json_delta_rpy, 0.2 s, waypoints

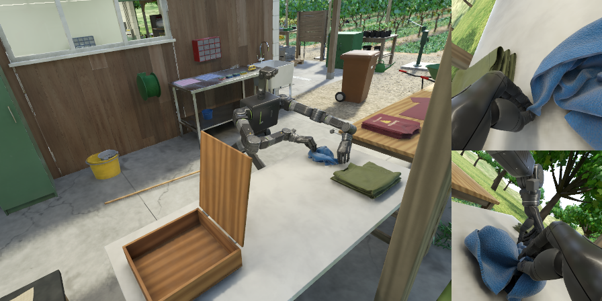R 528 50 62, 55 26 -79, 72 34 61, 0, tips 15 38 125, 20 51 126, 1 50 127, -13 47 122, -27 49 109. L 705 92 22, 5 -3 -100, -35 94 -5, 0, tips 14 -39 124, 17 -54 126, 3 -50 126, -12 -47 121, -28 -49 109. Base. Camera 1552 -1349 982, -74 48 -47, 58 81 -9

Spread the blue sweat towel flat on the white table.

{"right": {"position": {"x": -2.4, "y": -3.7, "z": 12.6}, "rotation": {"roll": -0.2, "pitch": 1.0, "yaw": 0.0}, "thumb": {"thumb_x": 4.2, "thumb_y": 34.3, "thumb_z": -15.9}, "index": {"index_x": -1.1, "index_y": -17.6, "index_z": -7.7}, "middle": {"middle_x": 3.4, "middle_y": -11.8, "middle_z": -6.1}, "ring": {"ring_x": 0.0, "ring_y": -0.2, "ring_z": 0.0}, "little": {"little_x": 0.1, "little_y": -0.1, "little_z": -0.1}}, "left": {"position": {"x": -2.9, "y": 2.2, "z": 15.5}, "rotation": {"roll": 0.0, "pitch": 0.1, "yaw": 1.0}, "thumb": {"thumb_x": 4.6, "thumb_y": -30.7, "thumb_z": -14.9}, "index": {"index_x": 2.5, "index_y": 17.9, "index_z": -7.3}, "middle": {"middle_x": 1.9, "middle_y": 9.0, "middle_z": -5.1}, "ring": {"ring_x": 0.0, "ring_y": 0.2, "ring_z": -0.1}, "little": {"little_x": 0.1, "little_y": 0.1, "little_z": -0.1}}}
